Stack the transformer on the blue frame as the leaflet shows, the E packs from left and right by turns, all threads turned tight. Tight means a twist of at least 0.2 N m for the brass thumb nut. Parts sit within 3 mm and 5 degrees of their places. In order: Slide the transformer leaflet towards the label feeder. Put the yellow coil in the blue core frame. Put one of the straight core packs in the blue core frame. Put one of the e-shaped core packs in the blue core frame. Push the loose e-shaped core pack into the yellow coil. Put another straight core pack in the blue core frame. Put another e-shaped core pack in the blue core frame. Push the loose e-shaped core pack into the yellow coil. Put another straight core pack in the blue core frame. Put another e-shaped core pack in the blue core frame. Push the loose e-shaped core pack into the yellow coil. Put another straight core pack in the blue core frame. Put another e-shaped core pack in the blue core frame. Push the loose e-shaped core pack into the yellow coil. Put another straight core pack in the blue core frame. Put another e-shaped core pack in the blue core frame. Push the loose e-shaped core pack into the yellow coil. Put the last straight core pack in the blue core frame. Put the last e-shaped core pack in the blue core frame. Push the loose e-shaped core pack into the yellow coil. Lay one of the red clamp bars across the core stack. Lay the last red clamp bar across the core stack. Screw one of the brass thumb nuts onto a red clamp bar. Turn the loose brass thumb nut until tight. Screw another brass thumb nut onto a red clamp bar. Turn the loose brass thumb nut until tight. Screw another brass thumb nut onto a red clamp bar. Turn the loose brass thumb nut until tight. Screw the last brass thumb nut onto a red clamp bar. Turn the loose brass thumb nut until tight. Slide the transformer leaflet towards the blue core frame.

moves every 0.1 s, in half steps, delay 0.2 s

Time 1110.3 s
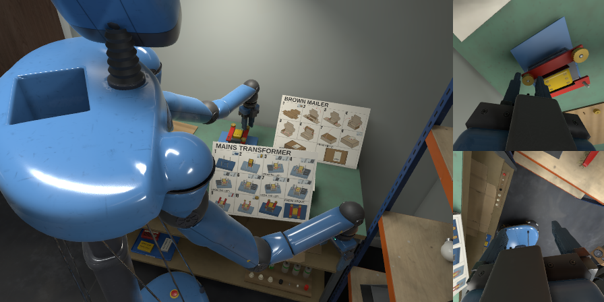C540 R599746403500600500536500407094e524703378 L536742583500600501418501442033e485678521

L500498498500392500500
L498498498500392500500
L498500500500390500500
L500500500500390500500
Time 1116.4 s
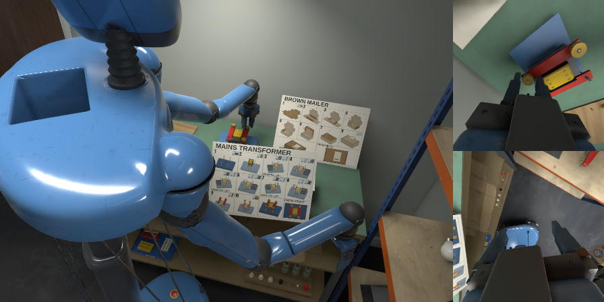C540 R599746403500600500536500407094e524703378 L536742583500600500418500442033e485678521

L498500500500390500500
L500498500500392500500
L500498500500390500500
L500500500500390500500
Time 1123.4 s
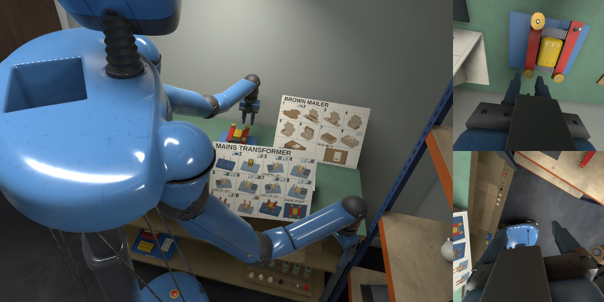C540 R599738403500600500536500407094e524697378 L536734583500600500404500528032e486672521

hold
R500500500
hold
hold
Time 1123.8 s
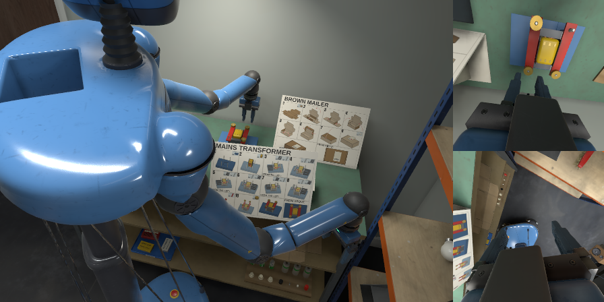C540 R599735403500600500536500407094e524692378 L536731583500600500404500528032e485667521

L473504495500484500504
L444512489500468500500
L413520484500452500500
L395524481500438500500
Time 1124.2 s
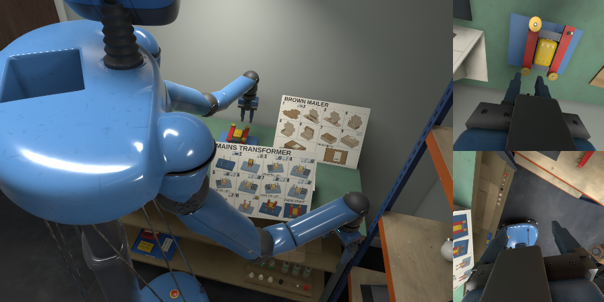C540 R599735403500600500536500407094e524692378 L532732583500600500402500520032e484669520

L384528478500432500500
L382528478500430500500
L384528478500430502500
L384528478498432502500
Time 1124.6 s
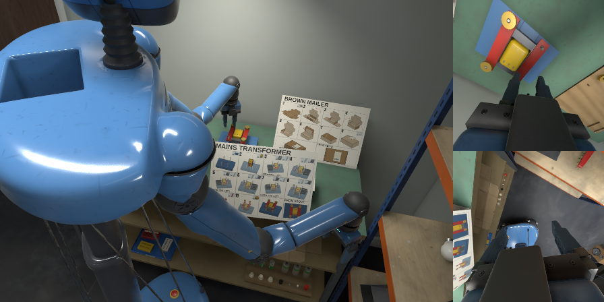C540 R599735403500600500536500407094e524692378 L509737579501600500404501473036e469686512

L384526478498432500500
L384526478500432500500
L384528478500432502500
L384528478498432502500
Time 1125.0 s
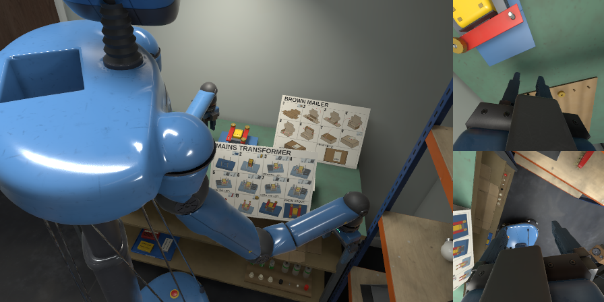C540 R599735403500600500536500407094e524692378 L483743574501600500431501428036e455696502

L389526479498434500500
L399524480500440500500
L424518485500454502500
L446512490500468502500
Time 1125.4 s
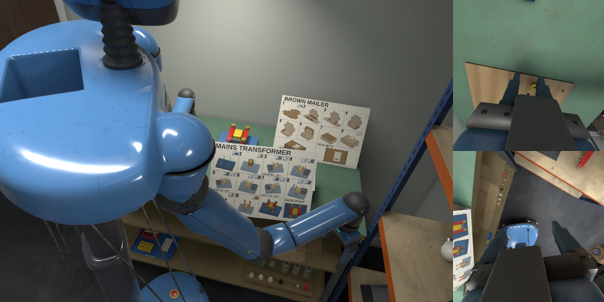C540 R599735403500600500536500407094e524692378 L458749569501600500475500403036e445701492

L467508494500480502500
L479506496500488502500
L488502498500492500500
L494500499500496500500
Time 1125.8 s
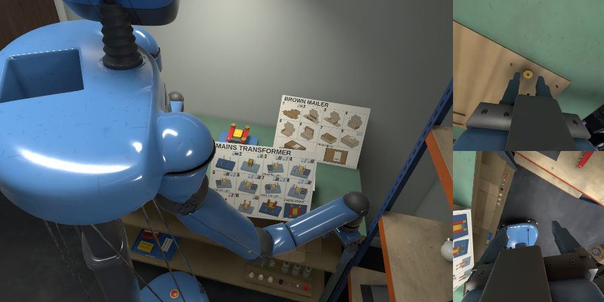C540 R599735403500600500536500407094e524692378 L448752567500600500496500400036e441703488

L496500500
hold
hold
hold
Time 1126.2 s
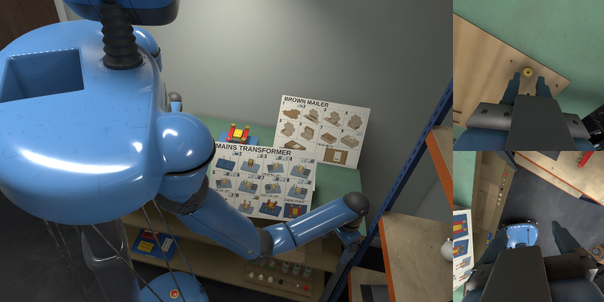C540 R599735403500600500536500407094e524692378 L446752567500600500500500400036e440703488

hold
L502514500
L502530500
L500532500
L500528502
L500524502
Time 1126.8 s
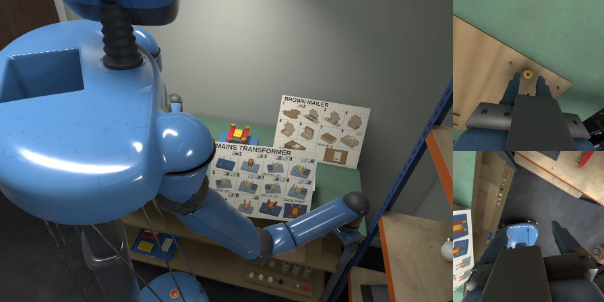C540 R599735403500600500536500407094e524692378 L446756567500600500500500400036e440703488

L500520500
L500512498
hold
hold
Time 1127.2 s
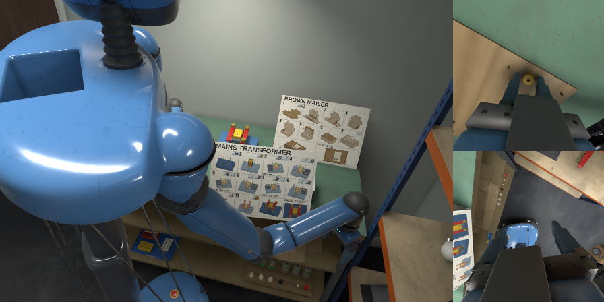C540 R599735403500600500536500407094e524692378 L446761567500600500500500400036e440703487

L500498500500500500464
hold
hold
hold
hold
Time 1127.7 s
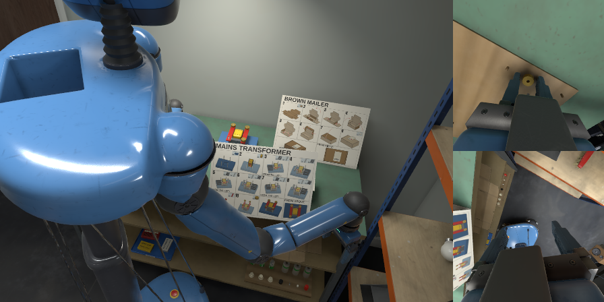C540 R599735403500600500536500407094e524692378 L446762567500600500500500400029e440703487

hold
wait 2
L500474500500498500500
L504448500500492500500
L516444498498472498500
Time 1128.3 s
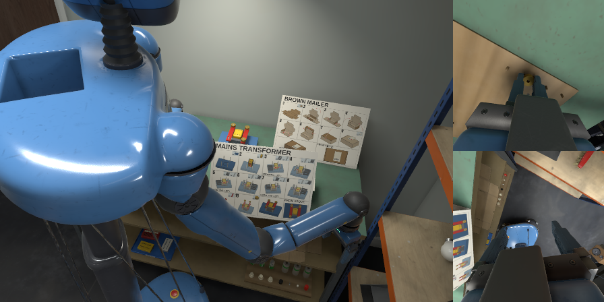C540 R599735403500600500536500407094e524692378 L446761567500600500500500400022e440703487

L530454496498448498500
L540468497496434500500
L544482497496428500500
L544488497496426499500
